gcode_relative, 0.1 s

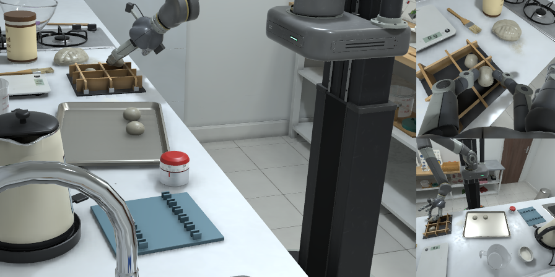R 474 -414 71, 53 -55 -64, -70 -71 3, 27, tips 0 -26 176, 30 125 157, 0 25 179, -30 125 157. Camera 1006 1550 643, -36 -85 -38, -93 38 4

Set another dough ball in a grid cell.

G91 G1 X-0.3 Y-0.2 Z-4.4 A0.0 B0.0 C0.0 S24.0
